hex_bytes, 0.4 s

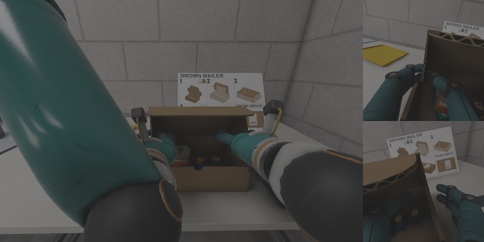R 143 152 305, 9 25 97, 99 12 -12, 50, tips 0 -34 145, 12 33 146, -12 34 146. L -69 154 302, -14 17 98, 98 -11 16, 0, tips 0 7 145, 12 -6 146, -12 -8 147. Base. Camera 274, 0 35 94, 100 0 0

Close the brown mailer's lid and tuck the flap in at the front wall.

8038035DA8117FB7FD996800800800800800800800800800800800800800800800FFF800800800800800800800800800800800800
